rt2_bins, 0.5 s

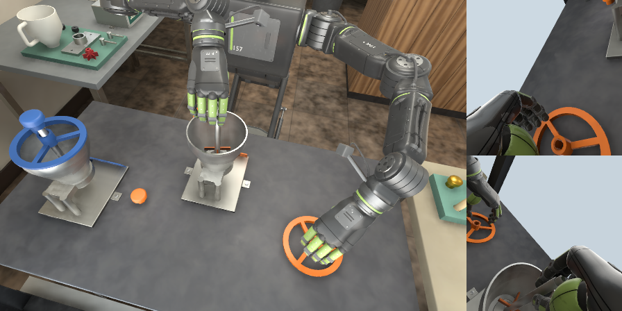R 533 23 245, 7 2 -100, 94 34 7, 5, tips 16 37 124, 21 59 126, 4 53 125, -12 51 122, -28 52 109. L 653 303 66, 0 -2 -100, -77 64 -1, 50, tips 15 -14 124, 21 -80 125, 4 -79 125, -13 -80 122, -27 -82 109. Base. Camera 918 151 632, -60 -14 -79, -28 96 5

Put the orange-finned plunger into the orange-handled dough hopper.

0 127 127 119 130 128 128 255 127 127 129 128 127 127 128 128 128 128 128 128 128 128 128 128 128 128 128 128 128 122 128 128 128 128 128 128 128 128 128 128 128 128 128 128 128 128 128 128
